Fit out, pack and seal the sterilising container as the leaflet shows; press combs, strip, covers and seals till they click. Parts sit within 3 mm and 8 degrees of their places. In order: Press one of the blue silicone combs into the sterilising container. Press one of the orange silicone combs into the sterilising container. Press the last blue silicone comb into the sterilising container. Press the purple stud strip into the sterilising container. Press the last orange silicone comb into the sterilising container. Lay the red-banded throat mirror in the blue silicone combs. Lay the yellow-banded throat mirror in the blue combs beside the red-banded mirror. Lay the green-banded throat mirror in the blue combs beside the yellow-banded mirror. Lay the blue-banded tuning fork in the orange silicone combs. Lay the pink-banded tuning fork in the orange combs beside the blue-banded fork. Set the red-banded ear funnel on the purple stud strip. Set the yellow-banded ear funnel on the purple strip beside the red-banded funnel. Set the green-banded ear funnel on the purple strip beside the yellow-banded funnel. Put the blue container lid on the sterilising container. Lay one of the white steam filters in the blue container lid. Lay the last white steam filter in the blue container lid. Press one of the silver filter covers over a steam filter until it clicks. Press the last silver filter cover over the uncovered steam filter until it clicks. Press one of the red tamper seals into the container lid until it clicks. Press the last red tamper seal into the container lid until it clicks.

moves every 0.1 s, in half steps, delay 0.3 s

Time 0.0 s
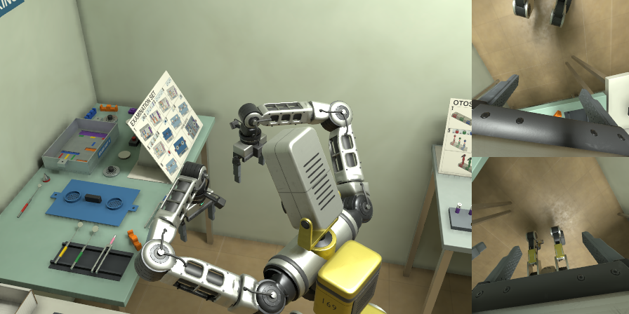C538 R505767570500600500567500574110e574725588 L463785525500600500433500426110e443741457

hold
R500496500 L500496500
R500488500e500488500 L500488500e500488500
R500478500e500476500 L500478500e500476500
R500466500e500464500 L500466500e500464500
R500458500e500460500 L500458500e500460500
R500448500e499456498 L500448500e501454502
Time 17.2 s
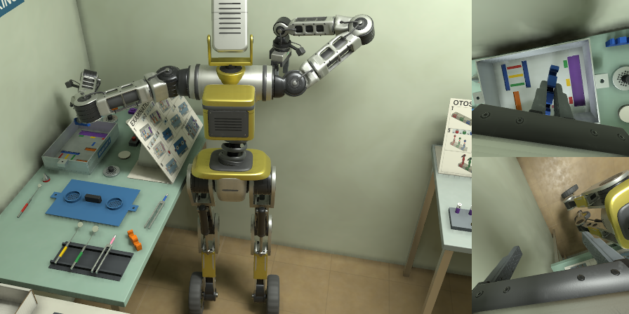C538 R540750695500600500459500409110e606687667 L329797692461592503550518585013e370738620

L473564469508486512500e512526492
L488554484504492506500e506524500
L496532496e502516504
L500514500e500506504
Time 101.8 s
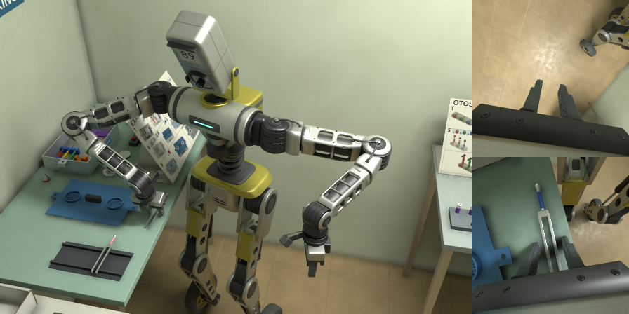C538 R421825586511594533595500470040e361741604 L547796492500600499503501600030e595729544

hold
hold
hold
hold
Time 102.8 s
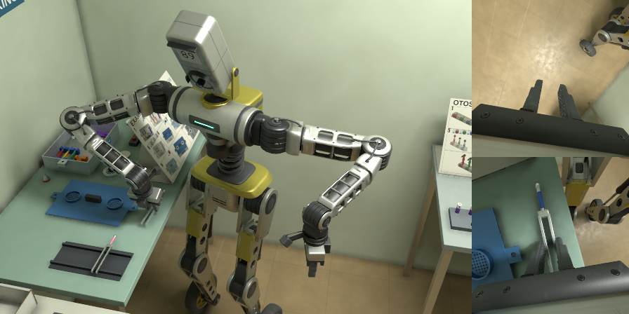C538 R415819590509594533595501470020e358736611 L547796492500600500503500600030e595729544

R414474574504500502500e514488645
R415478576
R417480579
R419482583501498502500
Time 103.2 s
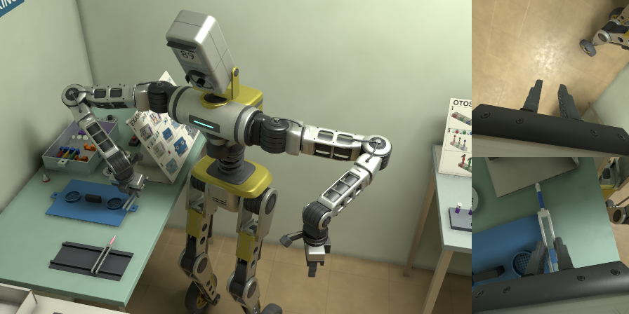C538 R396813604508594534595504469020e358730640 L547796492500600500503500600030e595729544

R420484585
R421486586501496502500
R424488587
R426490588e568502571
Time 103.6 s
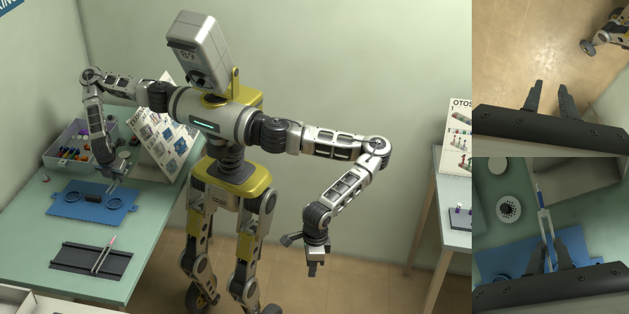C538 R379809621508594535595504470020e369730668 L547796492500600499503501600030e595729544

R427490589502496499500e561504557
R427492589501496497500e554504545
R428492591499496498500
R428494591499496498500
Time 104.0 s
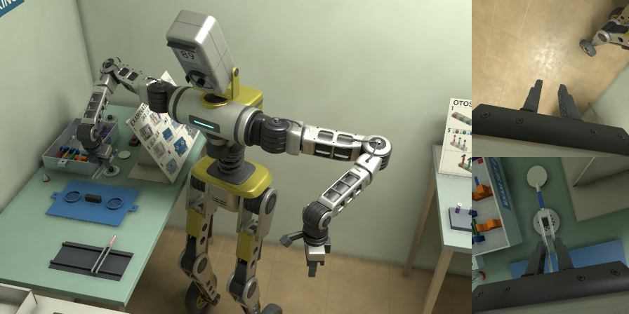C538 R364807640507594535596503471020e384730684 L547796492500600499503501600030e595729544

R431494592499496498500e523498515
R431496587499496498500e515502510
R435510583500496500500e500500500
R442528571500496500500e489500493
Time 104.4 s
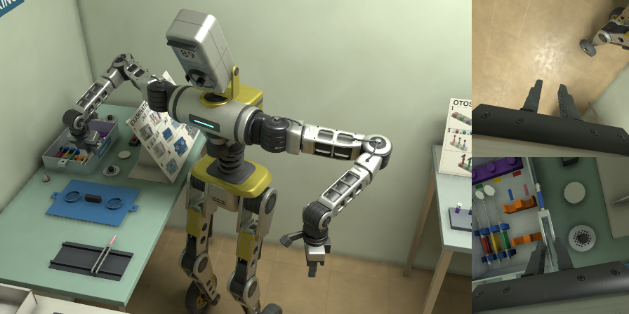C538 R349805659508594534596501474020e391729689 L547797492500600500503500600030e595729544

R464540545e481504488
R482540517e488506491
R497526502
R499510498
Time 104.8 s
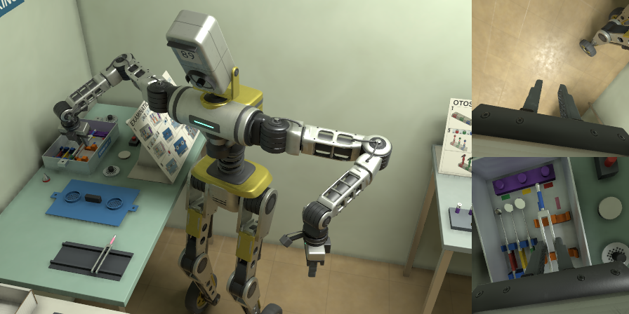C538 R337810674509594534597500475020e390730689 L546796492500600499503501600030e595729544

hold
hold
R502516499
R501530497
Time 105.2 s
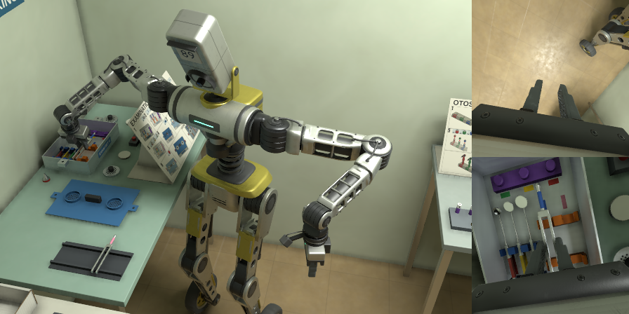C538 R337814675508594534597501476020e389731688 L547796492500600500503500600030e595729544

R499530498
R500522500
R500512500
R500504500
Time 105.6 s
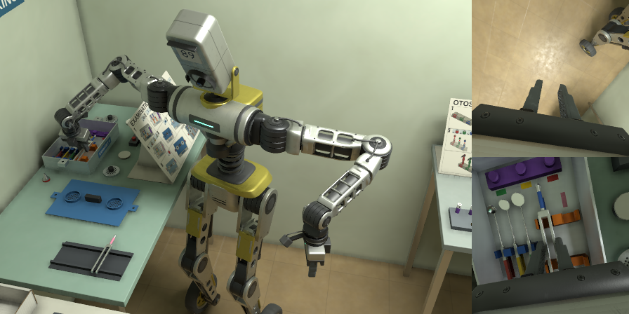C538 R337818674508594534597500476020e387731686 L547796492500600499503501600030e595729544

hold
hold
R500500500500498500510
R500500500500498500506
hold
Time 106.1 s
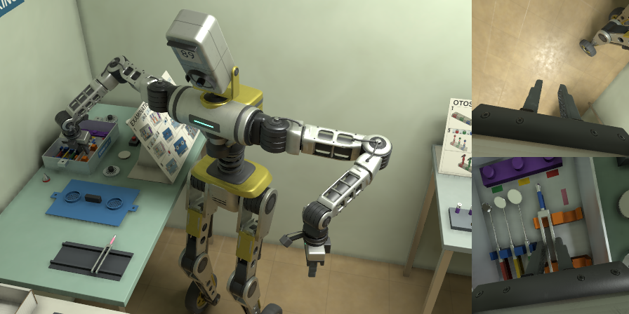C538 R337820674508594534597501476020e387731686 L547796492500600499503501600030e595729544

hold
R500488500
R501464497
R508444479499502498500e520500514
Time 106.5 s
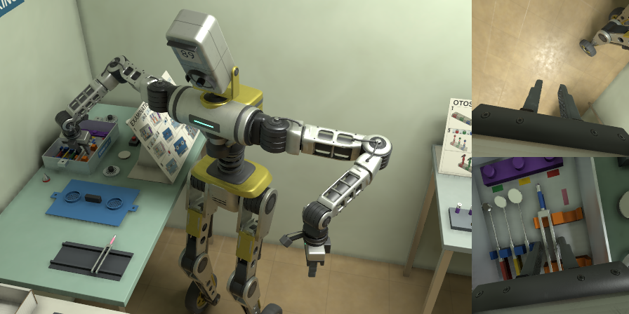C538 R337820674508594534597501477030e387731686 L547796492500600499503501600030e595729544

R516436449497502499500
R525448420494500501514
R533470402494500501500
R535490391494500501500e476506484
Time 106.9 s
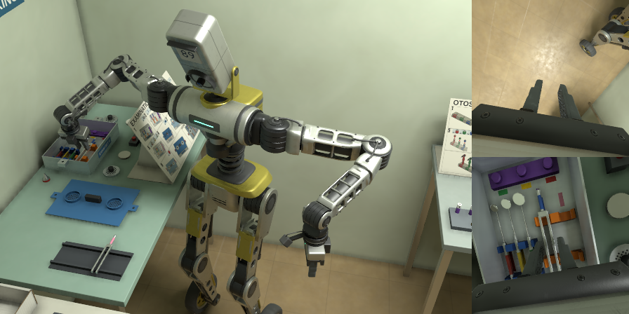C538 R338810669508594532597500476026e390730688 L547796492500600499503501600030e595729544

R535500386492500502500
R536502388491500501500
R539502389491500501500
R538504387491500501500
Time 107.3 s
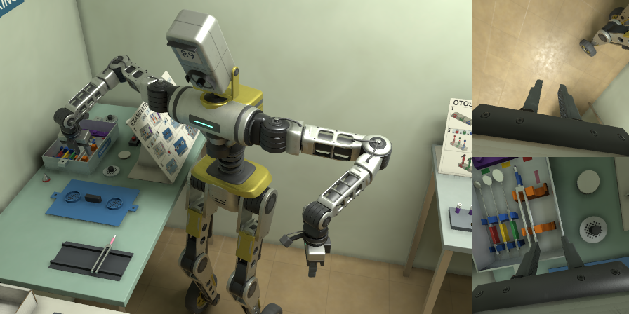C538 R345806647506596528597501476040e385731685 L547796492500600499503501600030e595729544

R536504388491500501500
R536502388492500502500
R536502388492500502500
R536502388491500501500
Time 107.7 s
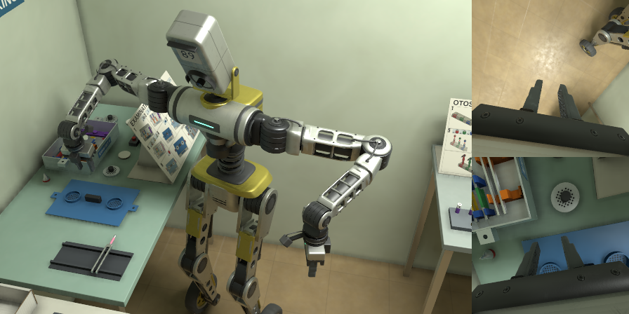C538 R353806623505597522597500476040e375730675 L547796492500600499503501600030e595729544

R536502388491502501500
R536502388491502501500e454490406
R536502388492500502500e462490400
R536502388492500502500e471490396
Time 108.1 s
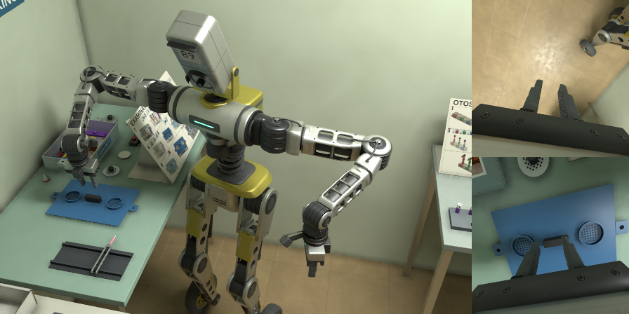C538 R361807600504599517597500476040e364728658 L547796492500600499503501600030e595729544

R536502388491500501500e479494394
R536502388489500502500e487496396
R536502388490500503500e495502396
R536502388492500502500e503502396
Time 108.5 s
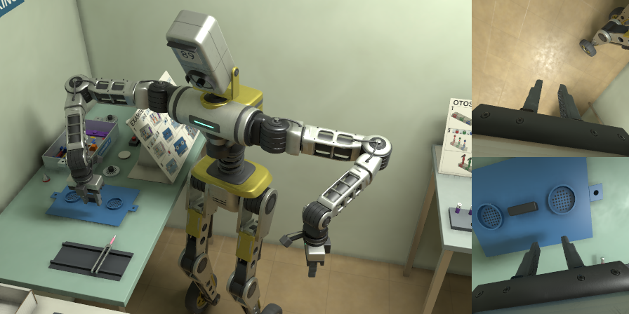C538 R369807576503599511597500476040e357726636 L547796492500600499503501600030e595729544

R536502388491500501500e509504397
R535502391491500501500
R534502396492500502500
R529504411492500502500
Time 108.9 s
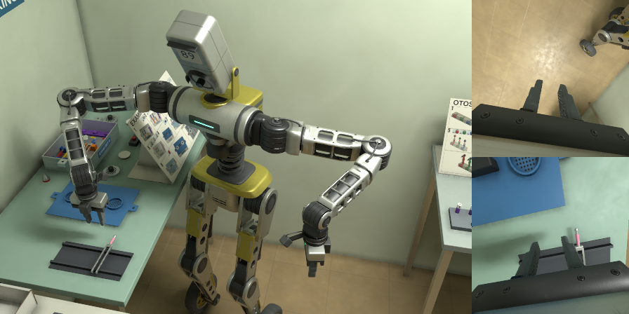C538 R377808552501600505597500476040e357727613 L547796492500600499503501600030e595729544

R521506434
R513506462496500500500
R505502485
hold
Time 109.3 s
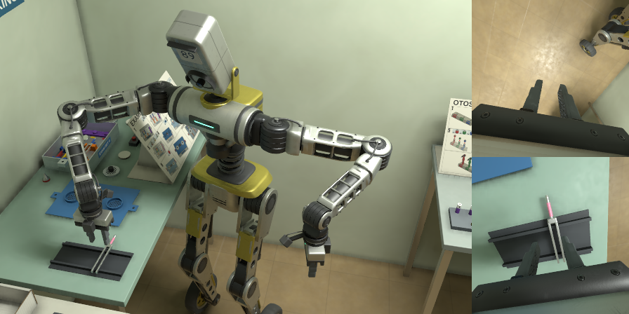C538 R383809533501600501597500475040e362729597 L547796492500600499503501600030e595729544

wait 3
R498500501
hold
R498500501
hold
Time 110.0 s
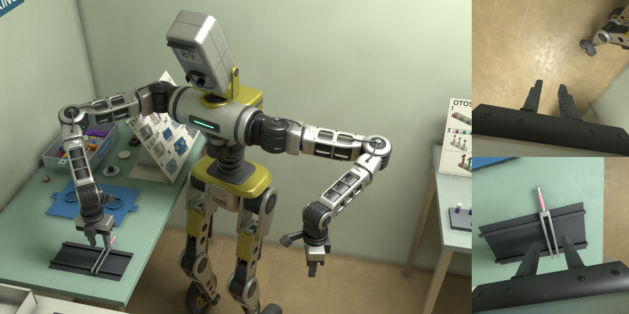C538 R384809531500600500597500476040e363729596 L547796492500600499503501600030e595729544

hold
R500516500
R500534500
R500548500503500501500
R501550502
R501542502
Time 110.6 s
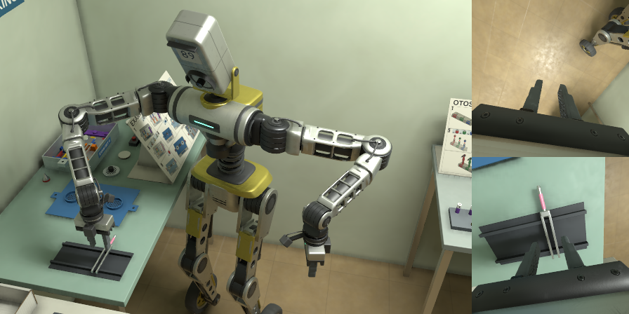C538 R383811531500600500597500476040e363731595 L547796492500600499503501600030e595729544

R500528500
R500514500
hold
hold
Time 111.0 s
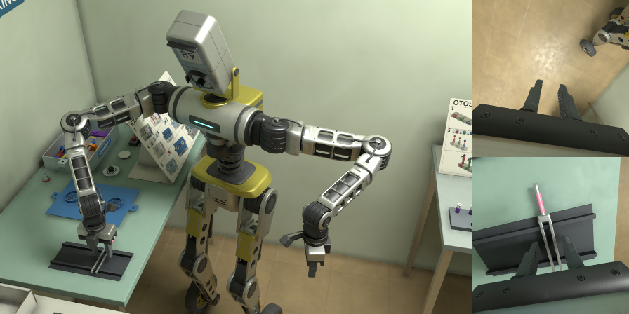C538 R383820532500600501597500475040e364735594 L547796492500600499503501600030e595729544

R500500500500500500460
hold
hold
hold
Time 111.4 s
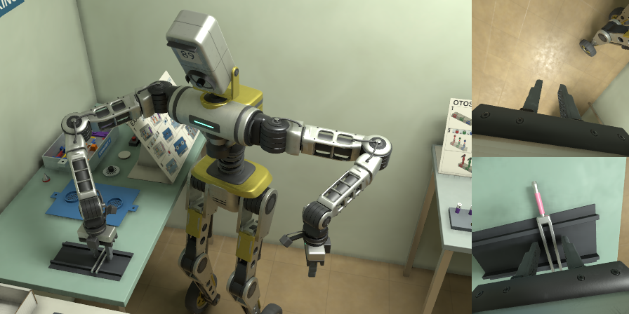C538 R383822532500600501597500476037e364736593 L547796492500600499503501600030e595729544

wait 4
R502500499
hold
hold
hold
R497482511
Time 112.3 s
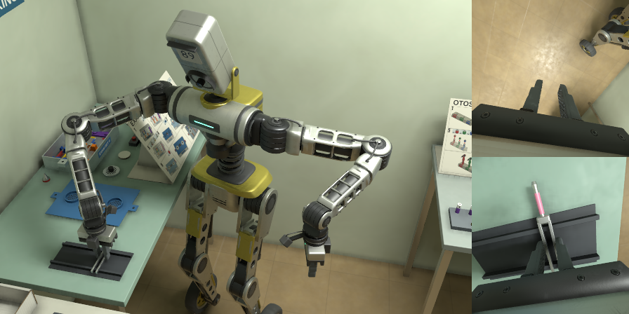C538 R384822531500600501597500476020e365736593 L547796492500600499503501600030e595729544

R494466529
R483466561e473472560
R476478593499500498500e467472589
R472484610
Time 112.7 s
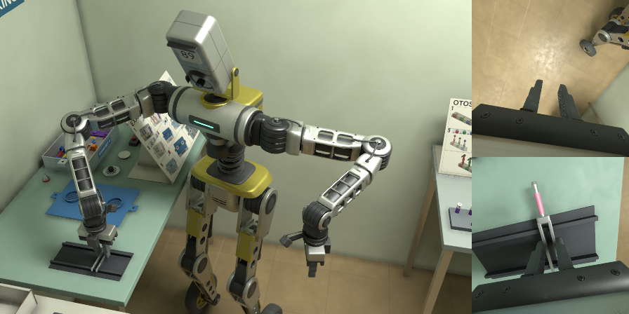C538 R383818534500600501597500475020e363734596 L547796492500600500503500600030e595729544

R472486614501500497500
R471484612
R472486614
R472486614501500497500
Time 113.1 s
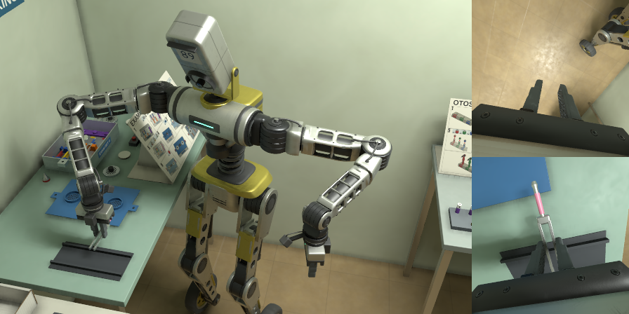C538 R377814555501600500597499475020e357729618 L546796492500600499503501600030e595729544

R471486612
R471486612
R471486612
R471486612
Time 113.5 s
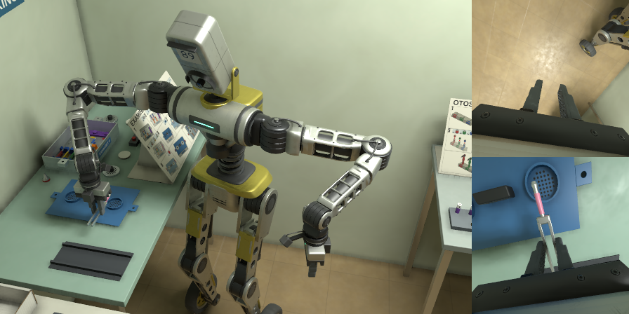C538 R371811579502600499597498476020e359728645 L547796492500600500503500600030e595729544

R472486614501500497500
R472486614e585510608
R472486614e590512593
R471486612e592510581
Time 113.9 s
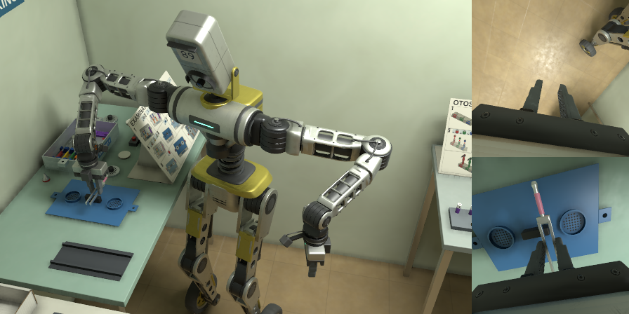C538 R365808603503600499597497476020e372729671 L547796492500600500503500600030e595729544

R471486612499500498500
R472486614
R472486614501500497500
R471486612e565496531
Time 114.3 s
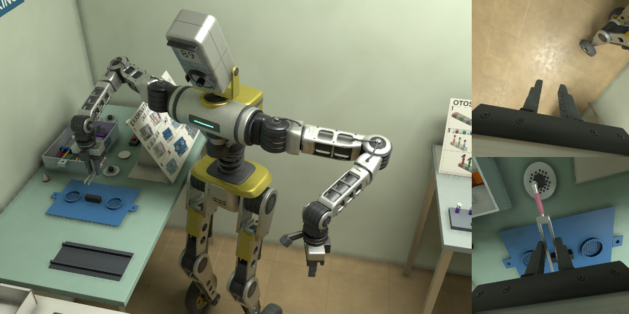C538 R359805627504600499597496476020e391731689 L547796492500600500503500600030e595729544

R471486612e555498523
R471492612e544500516
R472502610502500499500e532498511
R474530594e514508504
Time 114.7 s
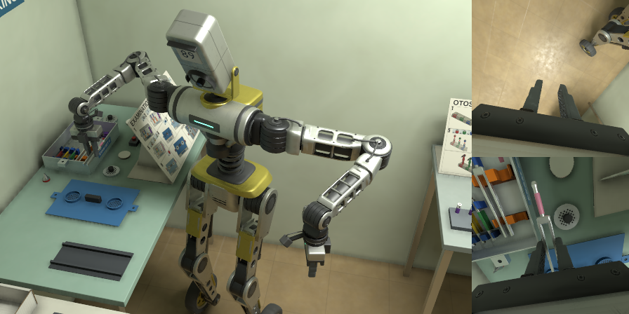C538 R354802651505600499597495476020e405730696 L547796492500600499503501600030e595729544

R479554575499500498500
R489560544
R496550516
R498526501
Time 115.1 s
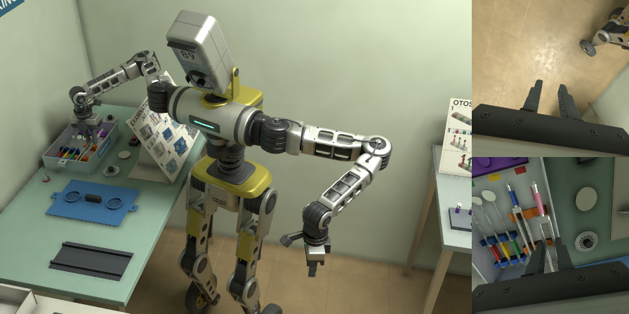C538 R348807672507600498597493475020e409732697 L547796492500600499503501600030e595729544

R500508500
hold
hold
R502512499503498501500
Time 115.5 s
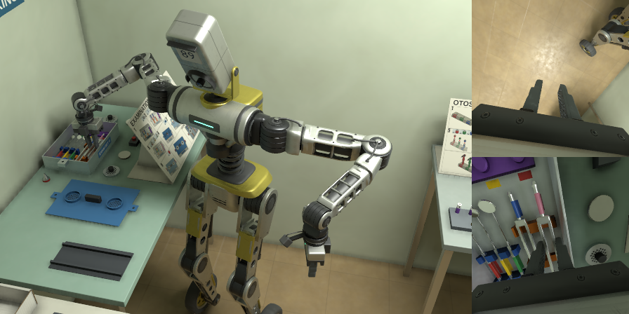C538 R348814674506600498597493476020e408733697 L547796492500600500503500600030e595729544

R502524499
R500526500
R500520500e496514498
R499516498
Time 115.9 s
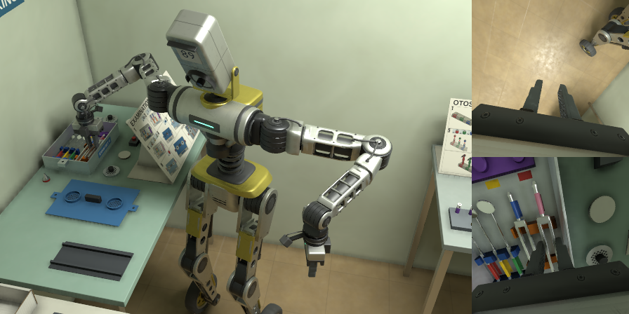C538 R348816674506600500597494476020e407733697 L547796492500600499503501600030e595729544

R500514500
R500508500
hold
hold
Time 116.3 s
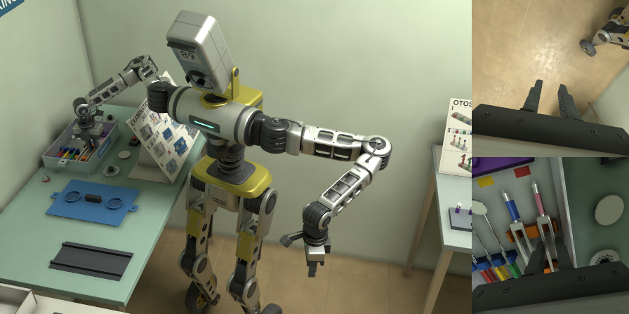C538 R348820674506600499597494476020e406735696 L547796492500600499503501600030e595729544

R500502500500500500510
R500502500500500500506
hold
hold
R500486500
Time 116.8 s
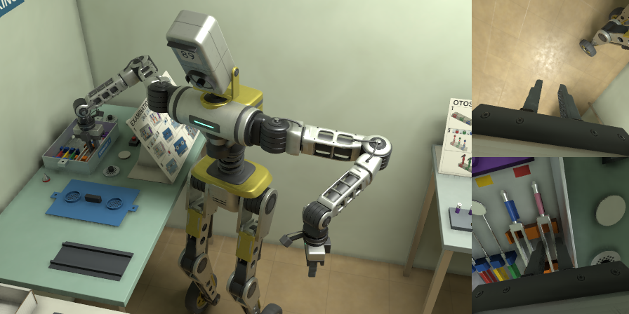C538 R348820674506600500597494476028e406735696 L547796492500600499503501600030e595729544

R500462500
R502434496e516480507
R506410490500496500500e518474508
R511396479500492500500e521470508
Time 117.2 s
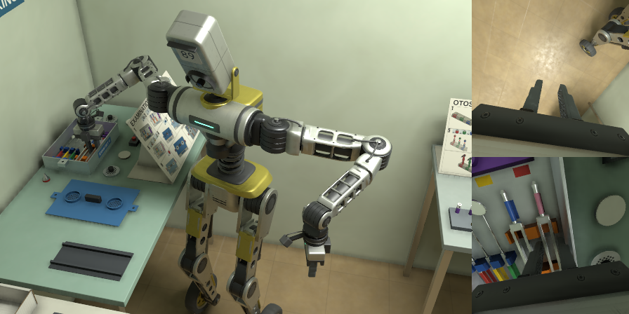C538 R348819674506600500597494476026e407734696 L546796492500600499503501600030e595729544

R516392468499488498500e516470507
R522398455499482498500e510476506
R528406442501478497500e503478501 Le500498500
R534416429501474497500e494480497 Le500498500
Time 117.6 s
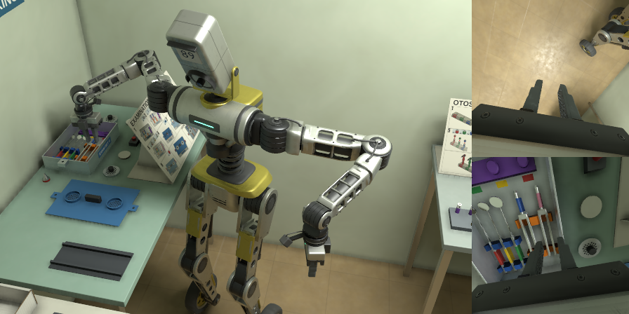C538 R349799671506600500598494480026e412728698 L547797492500600499503501600030e595729544

R537428418501468497500e484484496
R542440410501464497500e473492493
R545452404501464497500e457498486
R546462401498464497500e448482479
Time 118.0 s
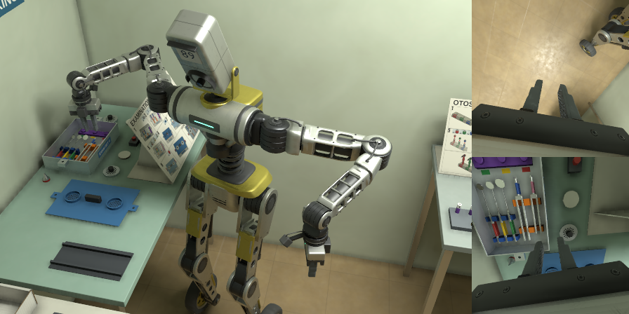C538 R356780658507600501600493497026e411724698 L547796492500600499503501600030e595729544

R548470400498462497500e440476473
R551474398498460497500
R554478398498458497500
R555482400498458497500
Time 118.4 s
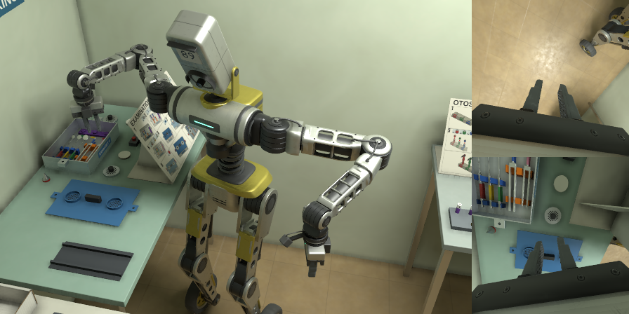C538 R365770638507600503597492523026e400721694 L547796492500600499503501600030e595729544

R558486401498458497500
R560488402498458497500
R563492402496456498500
R567494405496454498500
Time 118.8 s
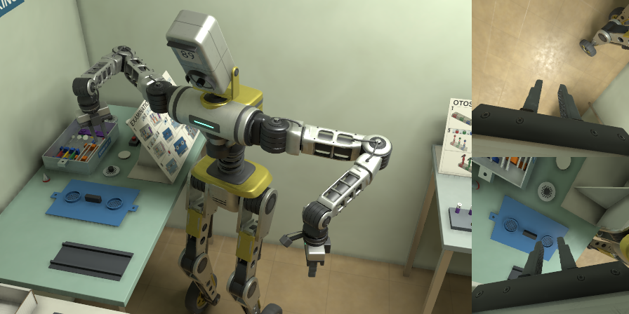C538 R377766616508600505585491552026e381722682 L547796492500600499503501600030e595729544

R571498407495454496500
R573502408495454496500e440514354 Le502500499
R574504410495452499500e457506349
R576506413494452501500
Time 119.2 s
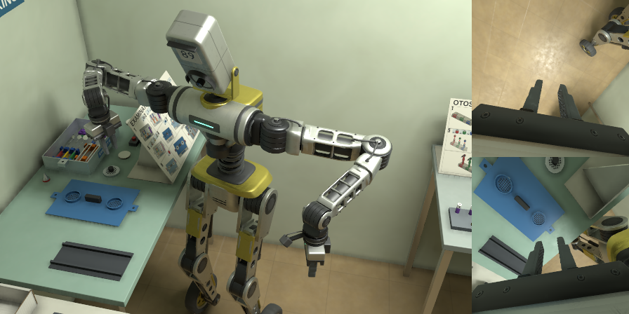C538 R390764596508600506563491577026e362726656 L547796492500600499503501600030e595729544

R580512415495452499500
R582516419495450499500
R584520422494450501500
R587522423494450501500e540506363
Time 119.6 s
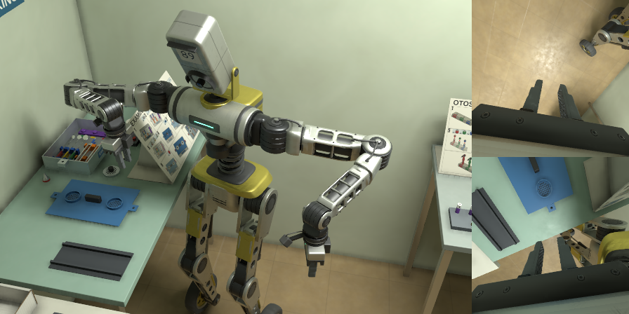C538 R406765577506600505533493594026e356728623 L547796492500600499503501600030e595729544

R588524425494450501500e550496375
R587524428494450501500e558500387
R587526428494450501500e566506396
R584526430496450500500
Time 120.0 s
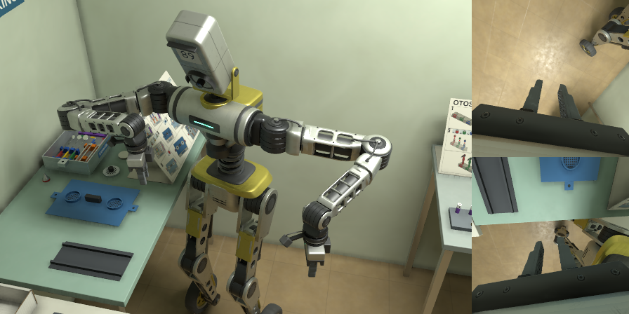C538 R424769561504600504497496600026e364730593 L547797492500600499503501600030e595729544

R580524432497452502500
R569522443497460502500
R552520458497470502500
R529514474497482499500
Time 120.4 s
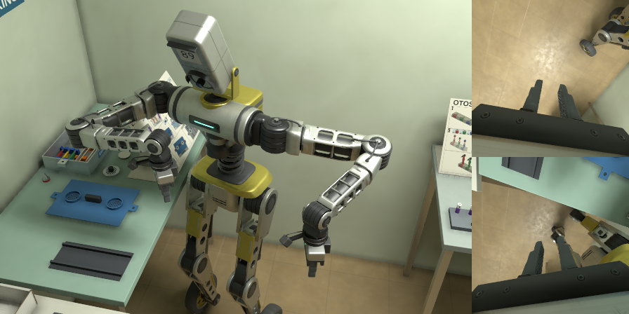C538 R442774546501600502462499592026e379731573 L547796492500600499503501600030e595729544

hold
R501502497
hold
hold
